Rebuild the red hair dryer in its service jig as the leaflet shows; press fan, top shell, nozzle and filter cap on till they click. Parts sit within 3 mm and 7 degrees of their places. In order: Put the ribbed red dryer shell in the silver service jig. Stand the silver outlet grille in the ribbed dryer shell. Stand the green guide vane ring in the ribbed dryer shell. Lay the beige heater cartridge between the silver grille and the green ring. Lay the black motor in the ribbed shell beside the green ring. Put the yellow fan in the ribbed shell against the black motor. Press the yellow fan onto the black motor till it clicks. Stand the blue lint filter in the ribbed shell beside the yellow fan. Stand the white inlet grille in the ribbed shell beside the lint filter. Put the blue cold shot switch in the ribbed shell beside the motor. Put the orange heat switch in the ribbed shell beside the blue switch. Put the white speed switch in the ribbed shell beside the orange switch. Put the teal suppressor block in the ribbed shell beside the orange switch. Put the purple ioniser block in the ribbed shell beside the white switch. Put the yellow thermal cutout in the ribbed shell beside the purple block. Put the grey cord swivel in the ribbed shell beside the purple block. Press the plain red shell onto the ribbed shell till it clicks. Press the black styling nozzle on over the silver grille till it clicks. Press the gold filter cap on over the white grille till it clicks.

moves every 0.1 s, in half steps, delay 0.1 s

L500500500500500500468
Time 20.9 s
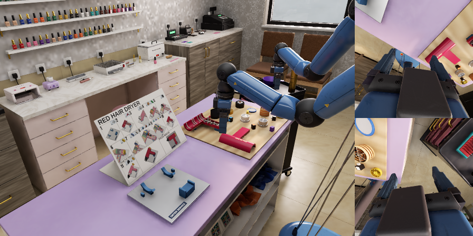C528 R652653638500600500524500597094e667605561 L545638486500600500524500597094e606601441

R499488498501502502500 L489500496502500504500
R498468494503506503500 L471498488501500508500
R492454486508520508500 L445514478504502514500
R483446477513538514500 L422538470506502519500
R480448469518550521500 L421564469504502520500
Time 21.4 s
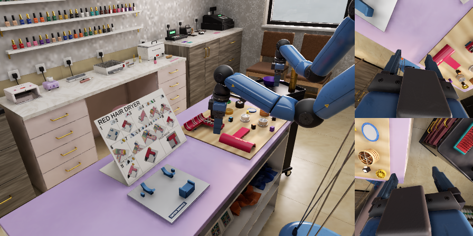C528 R650646636496600505535497594094e668607559 L536640483492600502525500597062e605601439

R479458466521556524500 L429582472504502520500
R479470466522560525500 L450580480504502515500
R479480467522560525500 L476566489
R480488469521558524500 L489546496
R483494470520554522500 L497526499
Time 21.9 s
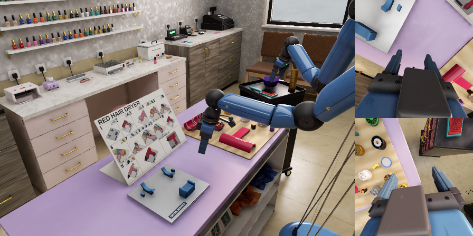C528 R645637627484594531579494561094e671615541 L522659478481598505526500597062e603601435

R487500475517544519500 L500512500501500502500
R489504481513532514500
R495508489508520508500
R498510494504510505500
R499508498
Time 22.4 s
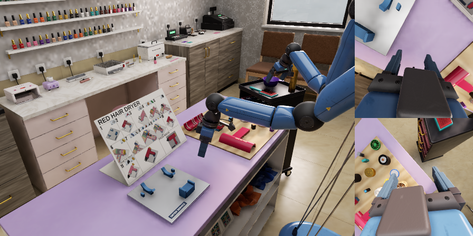C528 R642637622485587547595500532094e673619525 L522662478480598505526500597062e603601435

hold
hold
hold
B500500499
R500500500 B503497490
B507492476
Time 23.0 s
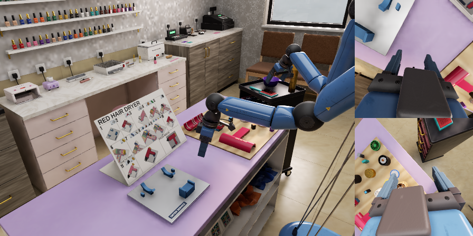C528 R642638622484587548595500531094e673619524 L522662478480598506526500596062e603601435

B512486461
B516481448
L498502510498500501500 B518478438
B519476432
L503498501 B520476431
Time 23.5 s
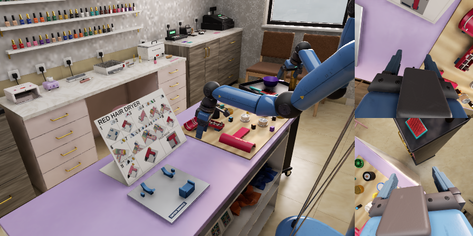C528 R668638638494587550599500513094e680619534 L524662519482598509544500590062e597601458

B519477434
B516480440
B514483450
B511488464
B506493479
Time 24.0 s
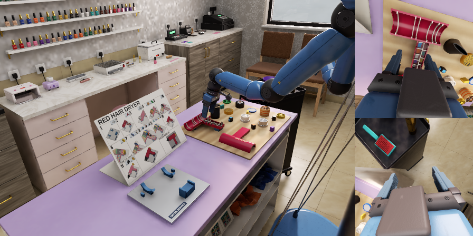C528 R704639650504587550600500490094e693619547 L537662567484598513563500578062e594601492

hold
hold
hold
hold
hold
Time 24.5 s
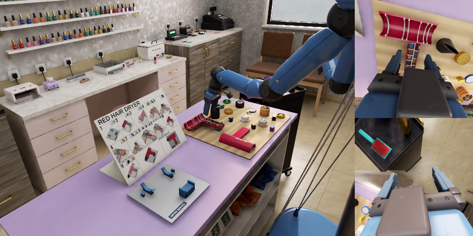C528 R708638650506586550599500488094e696619549 L539662570484598513564500577062e594601498

hold
hold
hold
hold
L495506498
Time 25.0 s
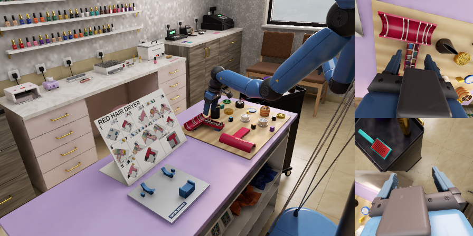C528 R708638651506587550599500488094e696619549 L539662571484598513564500577062e594601498

L492514501
L494516502
L498514501
L500508500
hold
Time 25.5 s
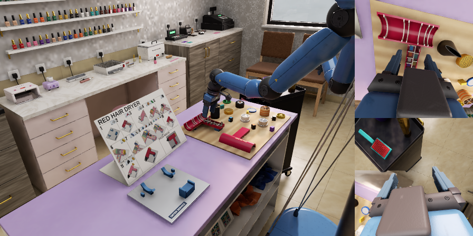C528 R708638651506587550599500488094e695619549 L538665571484598513564500577062e593600498

hold
hold
hold
hold
L502518499
L502536499
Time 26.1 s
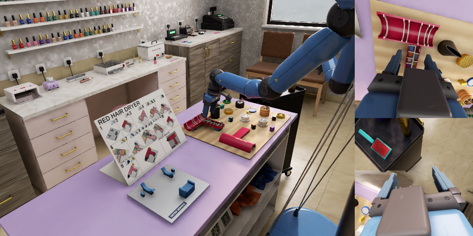C528 R708638651506587550599500488094e695619549 L538665571484598513564500577062e593600498

L502546499
L502546499
L502534499
L500520500
L500510500
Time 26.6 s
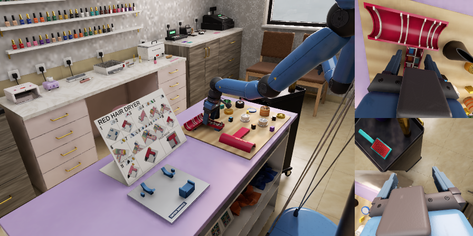C528 R708638651506587550599500488094e695619549 L538676571484598513564500577062e592599500

hold
hold
L499500498500500500460
L500500500500500500460
L500500500500500500460
hold
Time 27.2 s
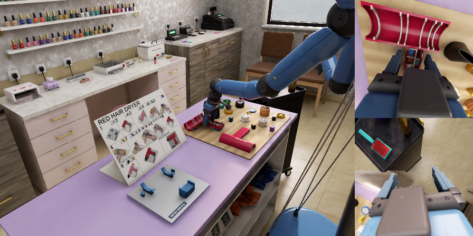C528 R708638651506587550599500488094e695619549 L538678571484598513564500577061e592598500

L500498500500500500460
L500498500500500500460
L500498500500500500490
L500500500500500500490
L500500500500500500490
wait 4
R499498498 L503480497
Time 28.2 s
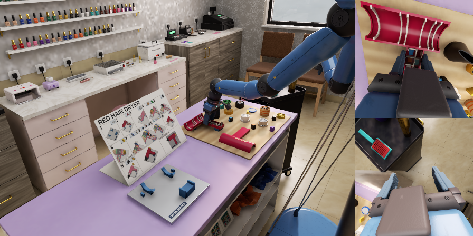C528 R708638651506587550599500488094e695619549 L538678571484598513564500577043e592598501

R498498496 L507460491
R500498496 L522456465
L535460435
L530464407
L515466387
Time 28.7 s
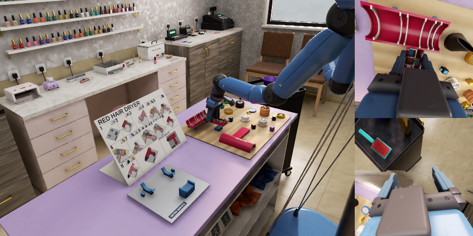C528 R708638650506587550599500488094e695619548 L542669563484598513564500576043e599607491

R500498500 L495472378
L481478375500498500500
L469482376
L462486377
L457488379
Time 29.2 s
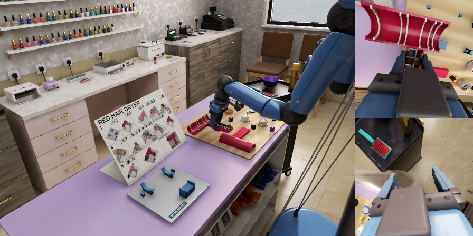C528 R708638650506587550599500488094e695619548 L541662531484598514564499577043e608617469

L451488382
L447490381
L443492383498498501500
L439496385
L436496386
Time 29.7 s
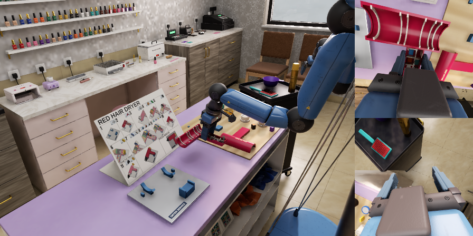C528 R708638650506587550599500488094e695619548 L528659499484598514564499577043e609618460

L434498387
L433500390498498501500
L431502390
L428502394
L431506406
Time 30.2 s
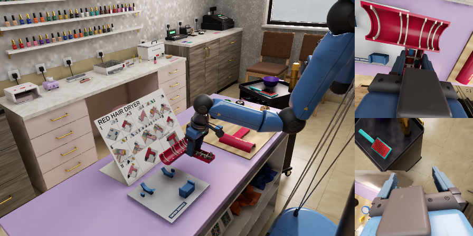C528 R708638650506587550599500488094e695619548 L510659469484598514563499578043e598615455

L437510418
L442514436
L449516452
L464520472
L480524489
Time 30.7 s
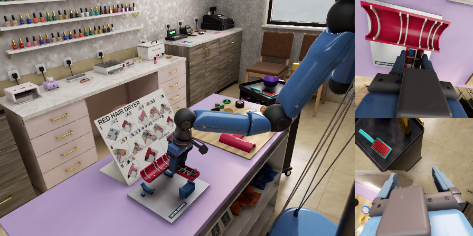C528 R708638650506587550599500488094e695619548 L494662449484598514563499578043e582609449

L493522499
L497512499
L502506499
hold
L500500500
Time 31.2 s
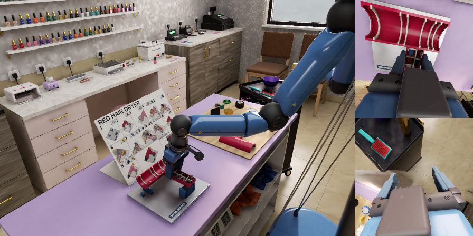C528 R708638650506587550599500488094e695619548 L491667448484598513563500578043e580607448

hold
hold
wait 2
L498502501500498500500
L497506503
L500510504
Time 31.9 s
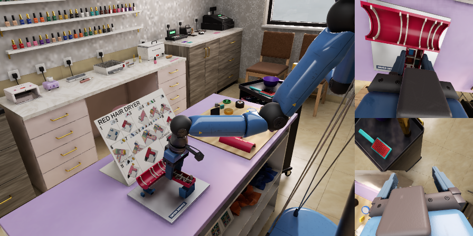C528 R708638650506587550599500488094e695619548 L491667448484598513562500578043e580607448

L502514504
L501516502
L500514500
L498510496
L498506494
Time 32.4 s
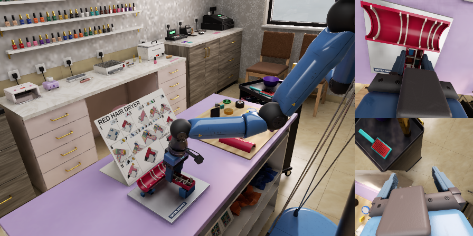C528 R708638650506587550599500488094e695619548 L491671449484598513562500578043e580607448

L498508496
L500506500
L502504504
L504504505
hold
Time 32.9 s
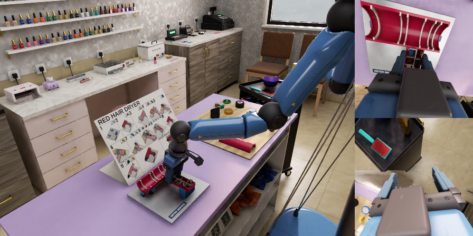C528 R708638650506587550599500488094e695619548 L491673449484598513562500578043e579607448

hold
L499500498
L496500495
L496500495
hold
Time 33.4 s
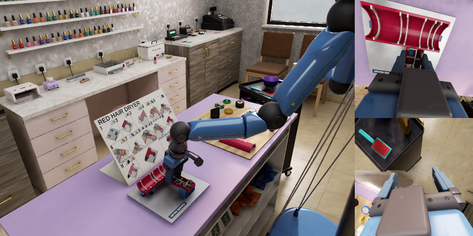C528 R708638650506587550599500488094e695619548 L491673449484598513562500578043e579607448

L499502498
L500504500
hold
L500502500500500500500
hold
hold
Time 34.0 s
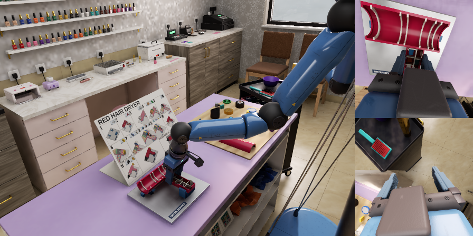C528 R708638650506587550599500488094e695619548 L491674449483598513563500578043e579607448

L500502500500500500510
L500502500500500500506
hold
hold
hold
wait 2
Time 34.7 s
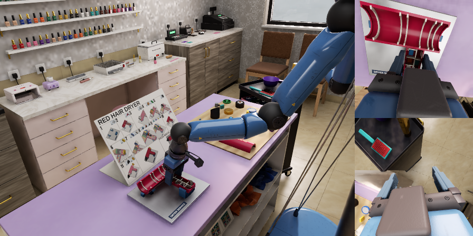C528 R708638650506587550599500488094e695619548 L491674449484598513563500578049e579607448

hold
L500498500
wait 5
L503480503500502500511
L511462510502506499500
L536456537506518498500
L560460563510532498500
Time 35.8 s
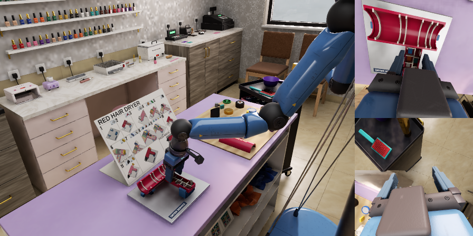C528 R708638650506587550599500488094e695619548 L492670450484598514564500577049e581608448

L579468582514542496500
L589474590515548494500
L593480595515550494500
L593484595517550495500
L595486594517550495500
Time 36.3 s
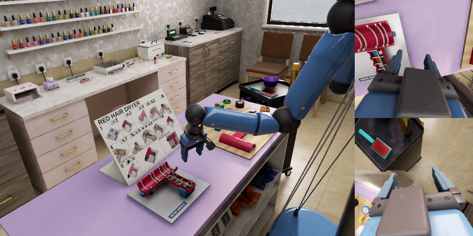C528 R708638650506587550599500488094e695619548 L513661471496596529588490546060e594614453

L597488593517550493500
L597488593517552493500
L595490594517552495500
L597492593517550495500
L596492591515550494500
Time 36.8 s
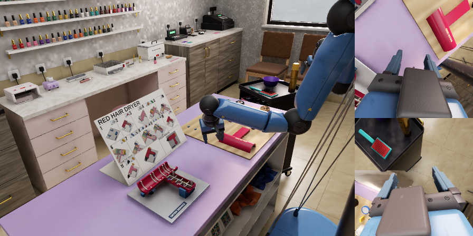C528 R708638650506587550599500488094e695619548 L538658496516590540598482499060e606618457

L596492591515552494500
L598494591517552495500
L597496589517550495500
L597496589517550493500
L594496588517550493500
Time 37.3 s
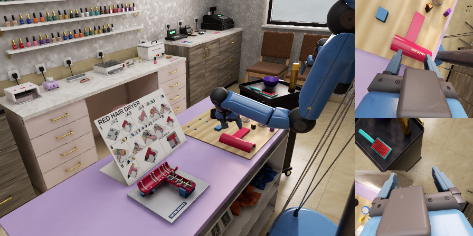C528 R708638650506587550599500488094e695619548 L565656521539584538586482452060e611618461

L594496588517550495500
L594498588517550495500
L594500588517550493500
L594502586515550494500
L590504583515548496500
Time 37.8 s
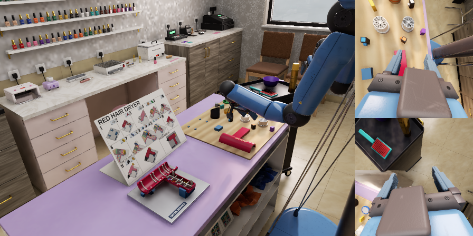C528 R708638650506587550599500488094e695619548 L590656545560576526552488416060e609617471

L581506576515544496500
L570508566514538496500
L558512553512530497500
L546516541507524497500
L529520527506514498500
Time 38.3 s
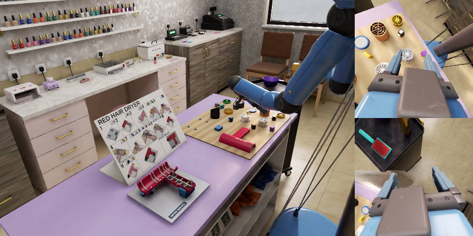C528 R708638650506587550599500488094e695619548 L611658564569572510516498401060e608611487

L512524512504506498500
L503520503
L500512500
L500506500
L500502500
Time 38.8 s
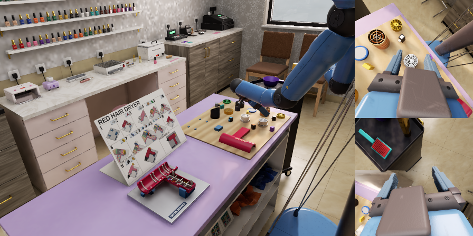C528 R708638650506587550599500488094e695619548 L615663567571570506509500400060e607609492

hold
L500500500
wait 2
L500512500
L499526503499502503500
L499540503
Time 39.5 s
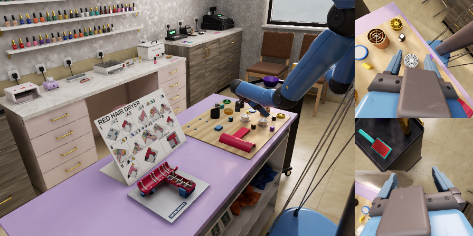C528 R708638650506587550599500488094e695619548 L615665567571570507509500400060e607608493

L501546502
L500542500
L500532500
L500522500
L500514500
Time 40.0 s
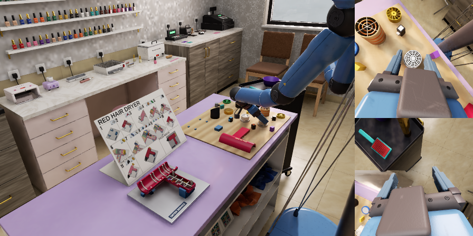C528 R708638650506587550599500488094e695619548 L615676568570571505508500400060e606606497

hold
L500502500
hold
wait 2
L499500498500500500460
L499500498500500500460
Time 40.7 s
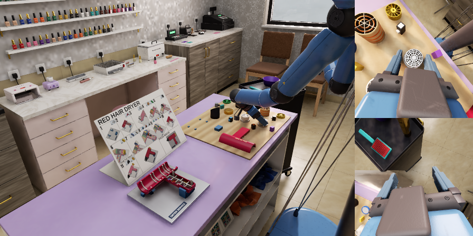C528 R708638650506587550599500488094e695619548 L615678568570571506508500400060e605605498

L500500500500500500460
hold
L500498500500500500460
L500498500500500500490
L500500500500500500490
L500500500500500500490
hold
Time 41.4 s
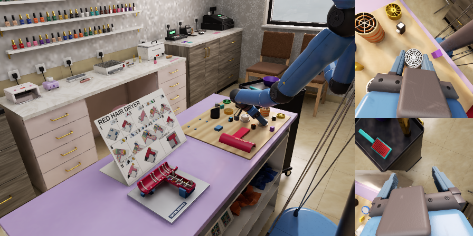C528 R708638650506587550599500488094e695619548 L615678568570571506508500400046e605605498

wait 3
L501480497
L497458497497496499500
L482448488486480497500
L464446476474464496500
L452456469467454495500
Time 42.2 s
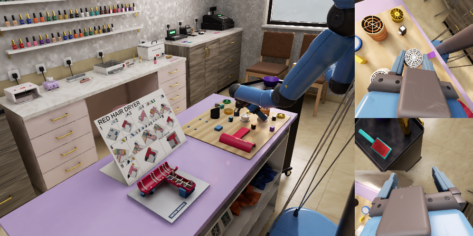C528 R708638650506587550599500488094e695619548 L612669566570571508519493402046e606608493

L446466465462448492500
L443476464459444491500
L443482464458444490500
L443484464460444489500
L444484465460444489500
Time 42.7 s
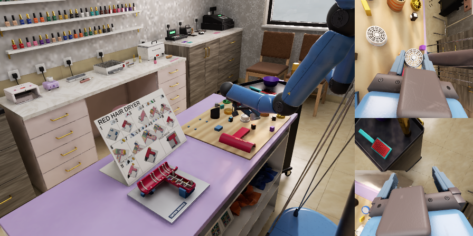C528 R708638650506587550599500488094e695619548 L597661557569571517560458432046e604612483

L446488465460446487500
L443490464461446486500
L443490464461444486500
L444492465461444484500
L444494465462444484500
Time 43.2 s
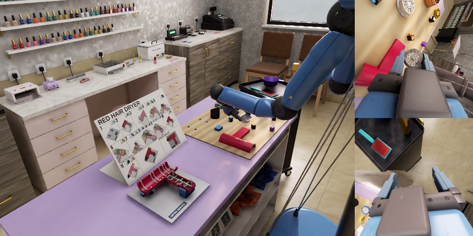C528 R708638650506587550599500488094e695619548 L581658547566570527575434491046e601613477

L443492464462444484500
L443494464463446481500
L444496465465446480500
L442496466465444478500
L441496464465444478500
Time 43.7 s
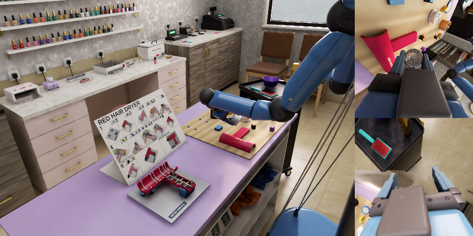C528 R708638650506587550599500488094e695619548 L565656537561570537550430550046e597613472

L443496464465446478500
L443498464466446477500
L443498464466444476500
L443500464467444475500
L441500464469446474500
